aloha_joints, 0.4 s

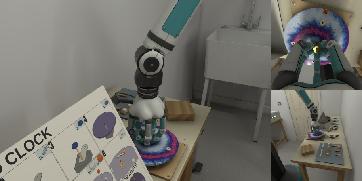R joints -38 51 99 0 30 167, 485 332 53, 0 0 -100, -64 -77 0, 21, tips 0 -18 147, 17 -6 146, 11 16 146, -10 15 147, -16 -6 146. Torso joints 835. Base. Camera 193 906 524, 45 -78 -43, -86 -50 1
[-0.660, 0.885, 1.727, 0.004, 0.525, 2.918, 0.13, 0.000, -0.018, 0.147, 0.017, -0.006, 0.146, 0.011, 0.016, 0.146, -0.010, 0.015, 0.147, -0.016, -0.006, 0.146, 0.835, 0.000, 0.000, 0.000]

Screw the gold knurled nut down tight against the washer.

[-0.659, 0.883, 1.729, 0.001, 0.526, 2.910, 0.12, 0.000, -0.019, 0.147, 0.018, -0.006, 0.146, 0.011, 0.016, 0.147, -0.010, 0.015, 0.147, -0.016, -0.006, 0.146, 0.835, 0.000, 0.000, 0.000]
